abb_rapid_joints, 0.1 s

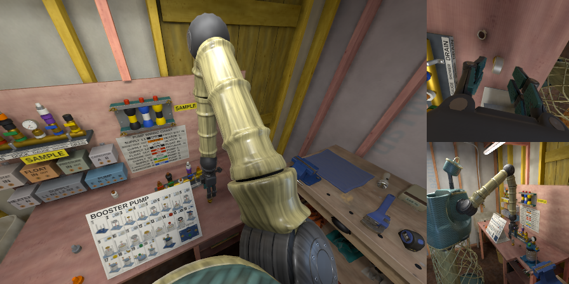R joints 135 21 -21 132 25 0 65, 459 -441 110, -1 0 -100, -87 49 1, 56. Torso joints 757. Base. Head -49 35. Camera 107 -67 822, 53 -62 -58, -76 -65 0
MoveAbsJ [135.4,21.2,-20.6,131.7,25.4,-0.4,64.6], vmax, fine, tool0;
g_MoveTo 56.3;
Set_torso [756.6];
Set_base [0.0,0.0,0.0];
Set_head [-49.2,35.4];

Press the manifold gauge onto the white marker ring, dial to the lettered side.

MoveAbsJ [135.3,21.2,-20.6,131.7,25.4,-0.4,64.6], vmax, fine, tool0;
